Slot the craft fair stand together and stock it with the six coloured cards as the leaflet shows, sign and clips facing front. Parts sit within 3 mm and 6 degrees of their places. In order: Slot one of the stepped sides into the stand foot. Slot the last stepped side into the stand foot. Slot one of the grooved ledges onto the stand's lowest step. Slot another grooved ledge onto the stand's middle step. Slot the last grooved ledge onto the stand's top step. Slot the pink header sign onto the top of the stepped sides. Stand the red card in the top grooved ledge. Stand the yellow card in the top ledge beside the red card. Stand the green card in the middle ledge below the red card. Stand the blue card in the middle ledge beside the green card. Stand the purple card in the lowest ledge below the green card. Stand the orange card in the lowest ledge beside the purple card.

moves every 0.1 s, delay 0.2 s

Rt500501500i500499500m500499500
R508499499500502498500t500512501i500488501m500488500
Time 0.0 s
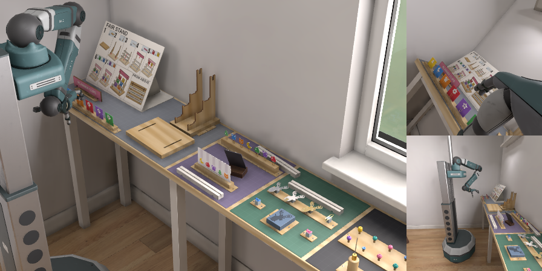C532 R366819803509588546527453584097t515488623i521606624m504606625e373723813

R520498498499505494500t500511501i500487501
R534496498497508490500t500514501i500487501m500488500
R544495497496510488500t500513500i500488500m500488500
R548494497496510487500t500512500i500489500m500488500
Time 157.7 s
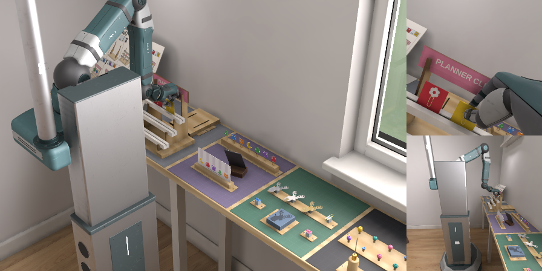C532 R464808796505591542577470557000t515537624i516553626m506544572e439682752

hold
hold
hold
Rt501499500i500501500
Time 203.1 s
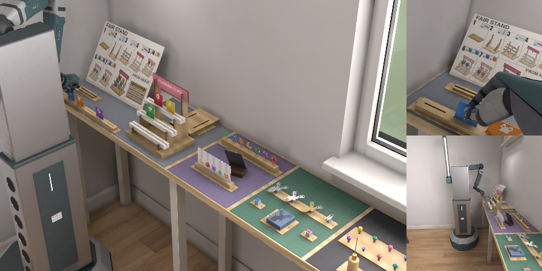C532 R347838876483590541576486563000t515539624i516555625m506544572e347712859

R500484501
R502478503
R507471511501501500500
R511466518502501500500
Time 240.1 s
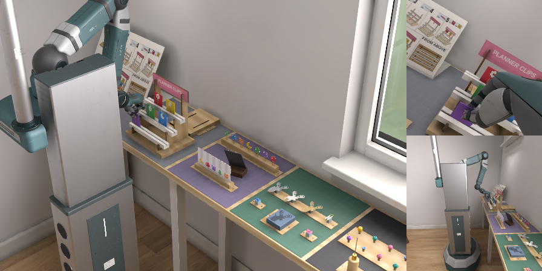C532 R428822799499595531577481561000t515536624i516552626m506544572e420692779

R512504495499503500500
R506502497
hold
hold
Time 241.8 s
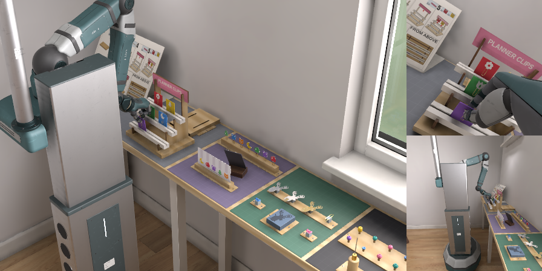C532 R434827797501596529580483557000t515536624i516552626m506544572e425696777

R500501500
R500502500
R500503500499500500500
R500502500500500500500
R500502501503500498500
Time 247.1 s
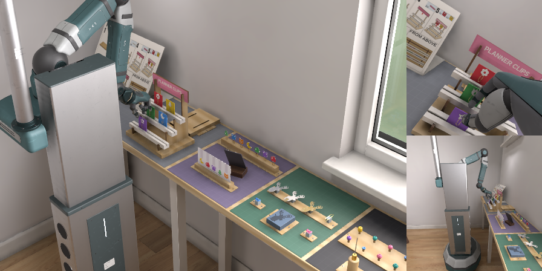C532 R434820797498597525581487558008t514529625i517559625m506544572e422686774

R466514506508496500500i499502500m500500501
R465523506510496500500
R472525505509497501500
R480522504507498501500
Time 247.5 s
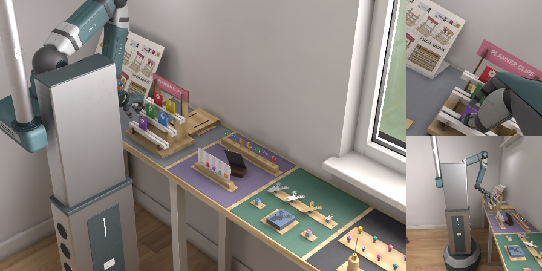C532 R425822799497595532579483559010t515529625i516564625m506544574e420693780

R489513502
R495505501
hold
hold
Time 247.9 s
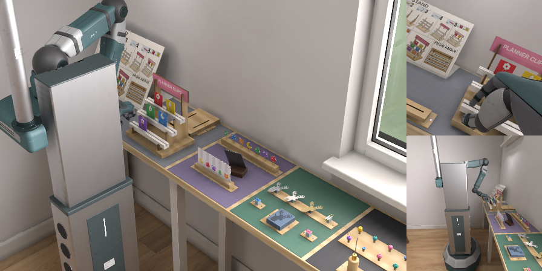C532 R417831800495591540577478560011t515529625i515564625m507544574e417708788

R500500500
B506500500
B515500500
B527500500
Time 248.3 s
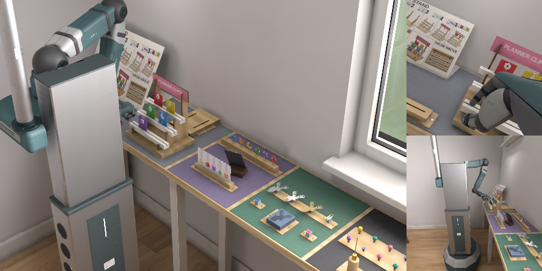C532 R416831801495591540577478560011t515529625i515564625m507544574e417708788

B538500500
B548500500
B556500499
B562500499
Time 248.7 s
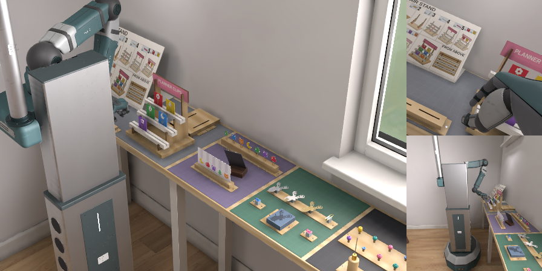C532 R408831809495591541577478560011t515529625i515564625m507544574e410708795

B567500499
B569500500
B571500500
B570500499
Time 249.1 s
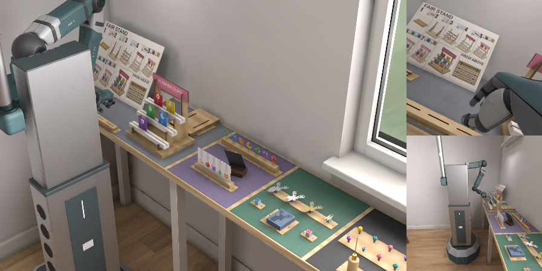C532 R391831828495591540577478560011t515529625i515564625m507544574e394708813

B567500499
B562500499
B556500500
B547500500
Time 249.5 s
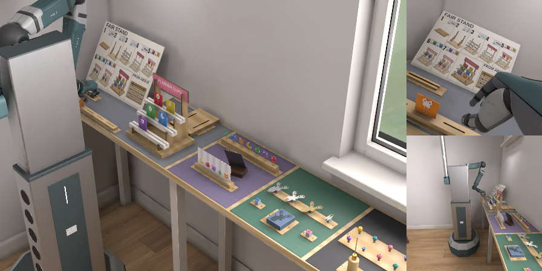C532 R372831849495591540577478560011t515529625i515564625m507544574e374708834

B538500500
B528500500
B516500500
hold
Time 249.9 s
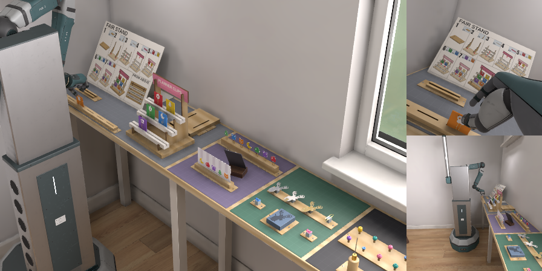C532 R358831864495591540577478560011t515529625i515564625m507544574e359708851

hold
hold
hold
hold
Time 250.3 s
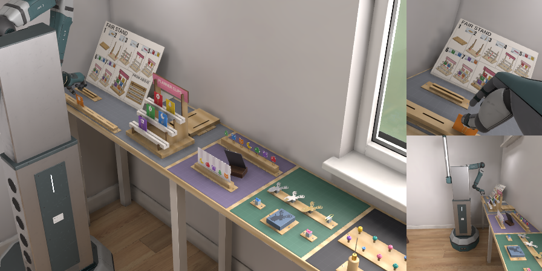C532 R358831865495591541577478560011t515529625i515564625m507544574e358708852

hold
hold
R503505496499500499500
R505510494498500497500
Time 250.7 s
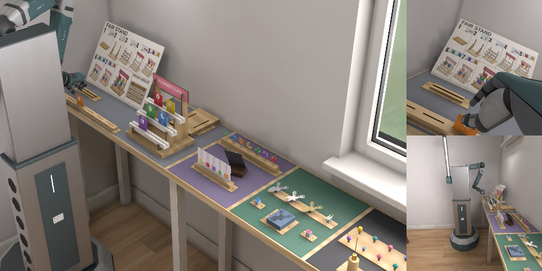C532 R358831865495591540577478560011t515529625i515564625m507544574e358708852

R505512495498500498500
R502511498
R500510499
R499510499
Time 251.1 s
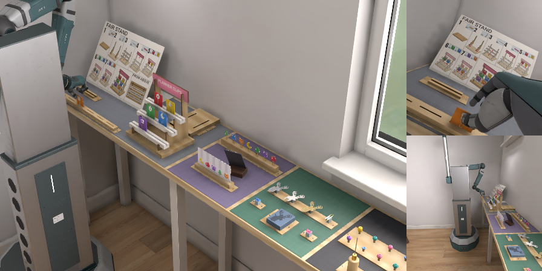C532 R359835863497592539576477560011t515529625i515564625m507544574e360712852

hold
hold
R500500500
hold
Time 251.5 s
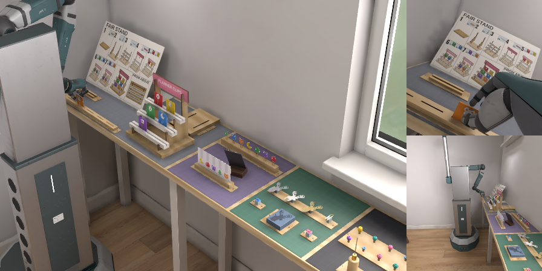C532 R359838863497592538576477560011t515529625i515564625m507544574e360716852

Rt500506500i500495500
hold
Rt500506500i501495500
Rt500505500i501495500
Rt500505500i501495500
Rt500505500i500495500
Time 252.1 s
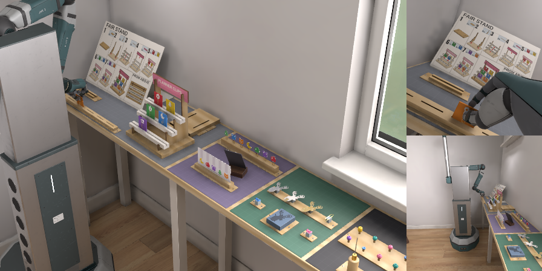C532 R359838863497592538576477560002t515535625i516559625m507544574e360716852

Rt500505500i500495500
Rt500502499i500497499
Ri500498499m500500499
hold
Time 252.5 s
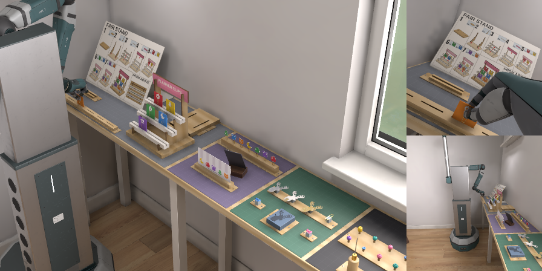C532 R359838863497592538576477560000t515539625i516555626m506544574e360716852

Rm500500498
hold
R500499500
R500495500
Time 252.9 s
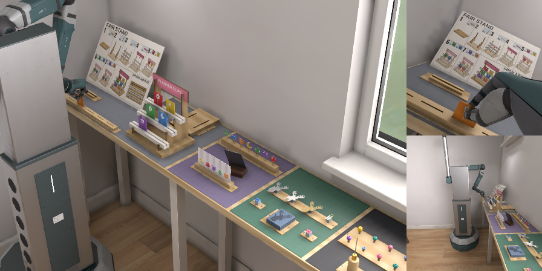C532 R359838863497592538576477560000t515539624i516555626m507544573e360716852

R500490500
R500486500
R501482502
R502477507500500501500
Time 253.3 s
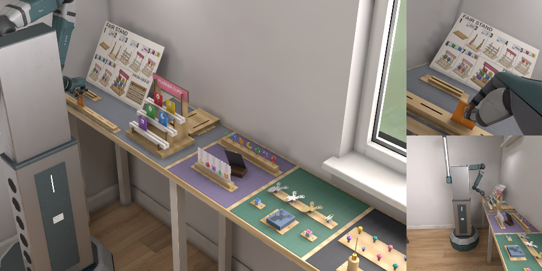C532 R359835863497592538576477560000t515539624i516555626m507544572e360714852

R504473512500500502500
R504474514500500502500
R503479512500500502500
R502488507
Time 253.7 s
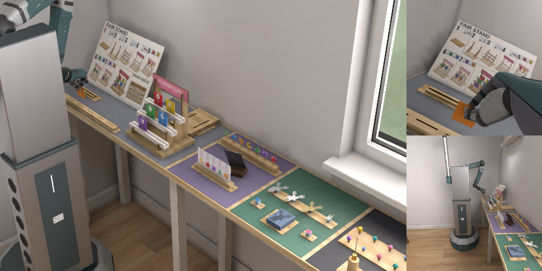C532 R360826866496592538577479560000t515539624i516555626m507544572e358702850

hold
hold
hold
B498500500
B492500500
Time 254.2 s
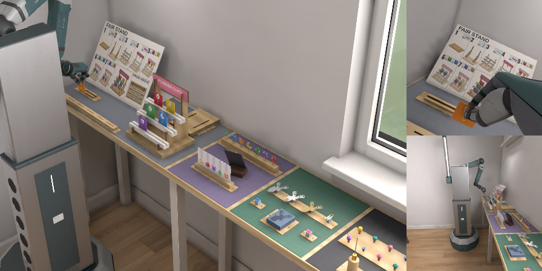C532 R361821869494592538577480560000t515539624i516555626m507544572e356694848

B483500500
B473500500
B464500500
B456500500
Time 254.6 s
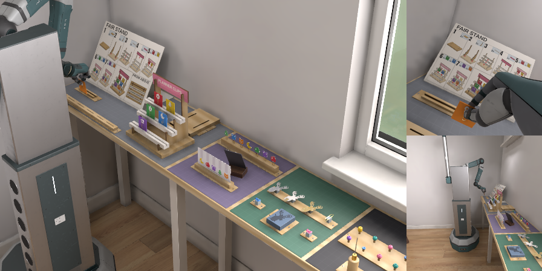C532 R364821866494592538577480560000t515539624i516555626m507544572e358695846

B449500500
B442500500
B436500500
B432500500
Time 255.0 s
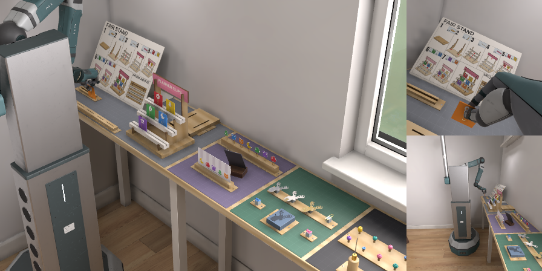C532 R379821849494592538577480560000t515539624i516555626m507544572e374695829

B430500500
B427500500
B426500500
B426500500
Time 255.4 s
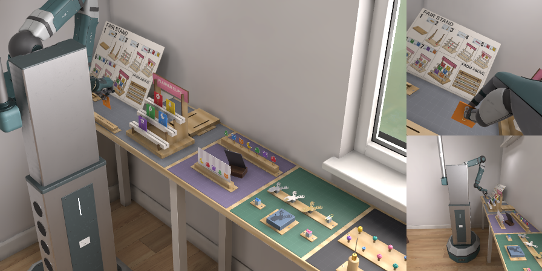C532 R395821831494592538577480560000t515539624i516555626m507544572e388695813

B428500499
B431500499
B435500500
B440500500
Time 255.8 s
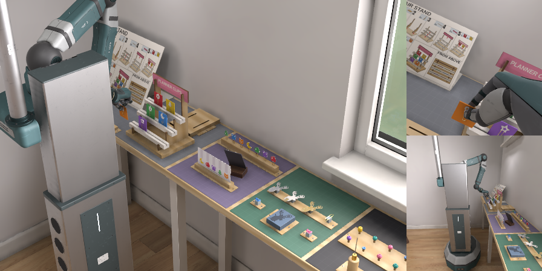C532 R416821808494592538577480560000t515539624i516555626m507544572e409695791

B446500500
B452500500
B460500500
B470500500
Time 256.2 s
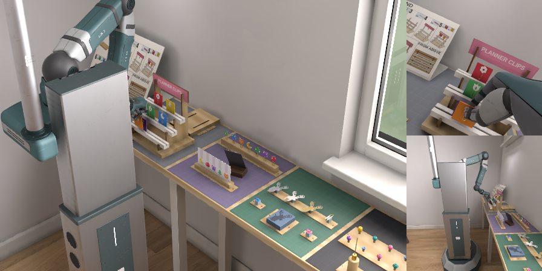C532 R432821791494592538577480560000t515539624i516555626m507544572e426695772

B479500500
B488500500
hold
hold
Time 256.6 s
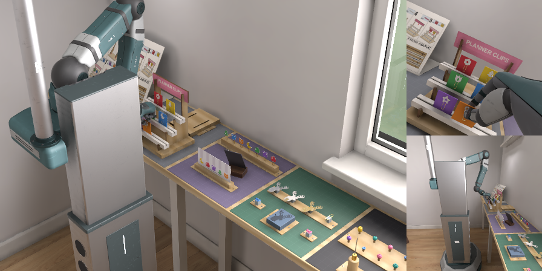C532 R440821782494592538577480560000t515539624i516555626m507544572e435695762

hold
R508504500499502500500
R516508499498503501500
R517509500497504501500
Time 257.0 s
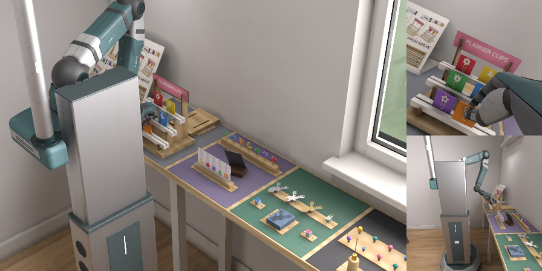C532 R441822782495592538578480560000t515539624i516555626m507544572e436695761

R513506500
R507503500499501500500
hold
hold
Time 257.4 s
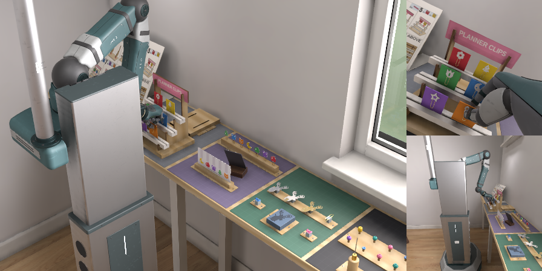C532 R447825782495593536580482557000t515539624i516555626m507544572e439695760

hold
R501501500
R501502500499500500500
R500503500
R500503500500500500500
R500503500
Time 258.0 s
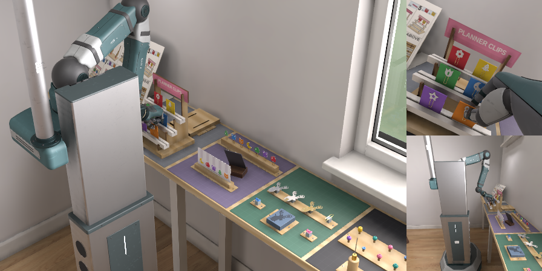C532 R447825782495594535580483557000t515539624i516555626m507544572e440696760

R500503501
hold
R500501500
hold
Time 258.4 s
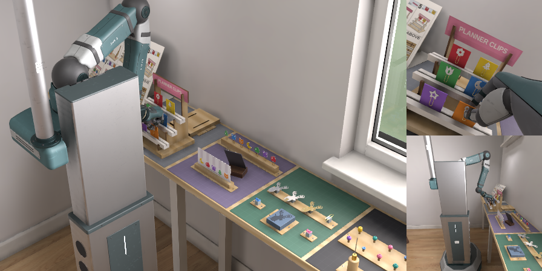C532 R447827782495593535580483557000t515539624i516555626m507544572e440697760

hold
R500501500
hold
R500502500
R500502500
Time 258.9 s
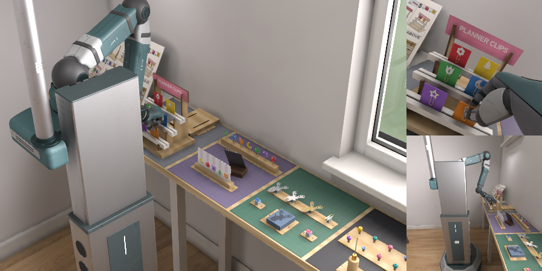C532 R447827782495593535580483557000t515539624i516555626m507544572e440698760

R501503500
R501502501501500499500
R502501502500500500500
R502501502497500502500
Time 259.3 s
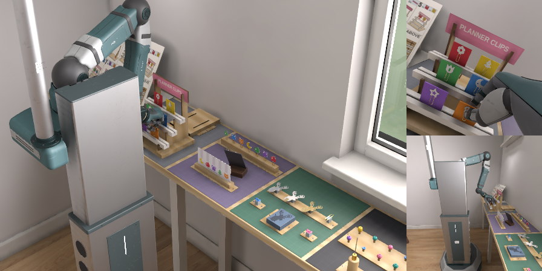C532 R447828782495593535580483557000t515539624i516555626m507544572e440699760

R502500502496500503500
hold
R501500501499500501500
hold
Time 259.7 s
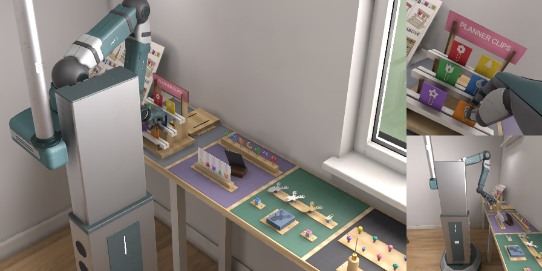C532 R448828783493594532581486558000t515539624i516555626m507544572e440697760

hold
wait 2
R499500499
R498501498
R498501498
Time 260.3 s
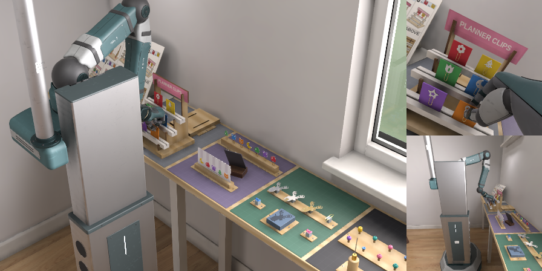C532 R448828783493595532581487558000t515539624i516555626m507544572e440696760

R498500498
R498500498
R498500498
hold
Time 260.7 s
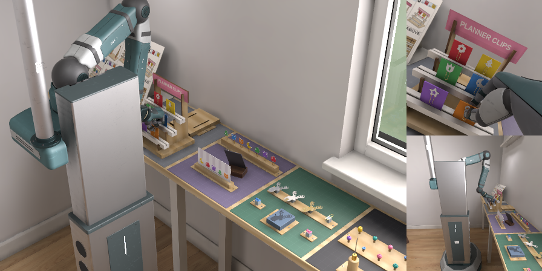C532 R447828782493595532581487558000t515539624i516555626m507544572e440697760

hold
hold
R501500501
R502500502
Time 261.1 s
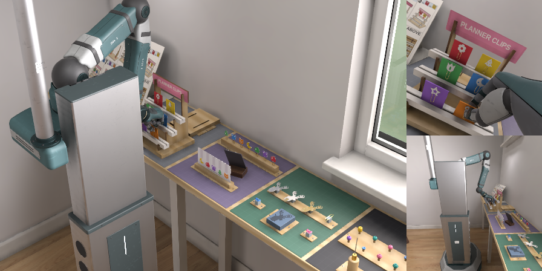C532 R447828782493594532581487558000t515539624i516555626m507544572e440697760

hold
R501501501
R501501501
hold
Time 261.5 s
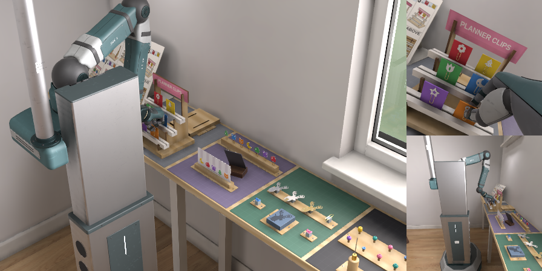C532 R447828782493594532581487558000t515539624i516555626m507544572e440697760

R501500501
hold
hold
hold
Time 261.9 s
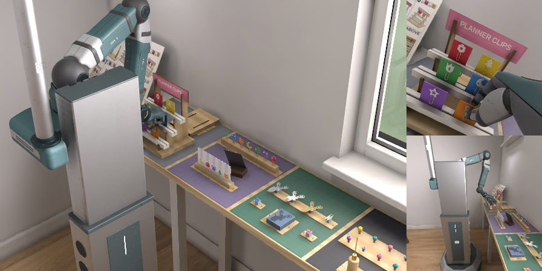C532 R448828782493595532581487558000t515539624i516555626m507544572e440697760

hold
R501501501
hold
hold
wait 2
